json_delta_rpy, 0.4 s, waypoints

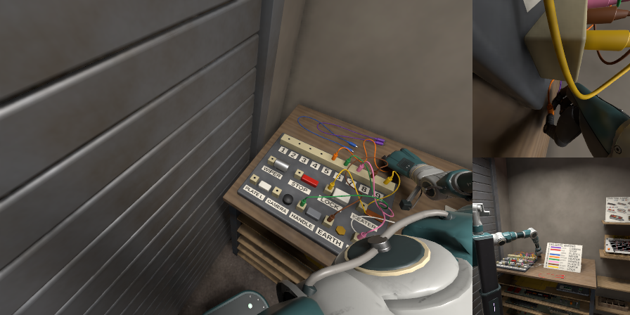R 270 -769 861, 19 -74 -65, 97 24 1, 2, tips 18 35 107, 18 58 108, 6 46 62, -10 43 55, -22 42 51. Base. Head -25 52. Camera 119 -40 1477, 56 -26 -79, -42 -91 0

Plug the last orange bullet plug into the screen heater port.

{"arm": {"position": {"x": -1.4, "y": -2.9, "z": -6.2}, "rotation": {"roll": 0.0, "pitch": 0.1, "yaw": 0.3}, "grip": 0.00, "thumb": {"thumb_x": 0.8, "thumb_y": 8.2, "thumb_z": -4.0}, "index": {"index_x": 1.2, "index_y": -7.3, "index_z": -4.0}, "middle": {"middle_x": 0.0, "middle_y": -0.4, "middle_z": 0.2}, "ring": {"ring_x": -0.5, "ring_y": -0.5, "ring_z": 0.1}, "little": {"little_x": 0.4, "little_y": -0.2, "little_z": 0.3}}, "head": {"pan": 0.1, "tilt": 0.0}}
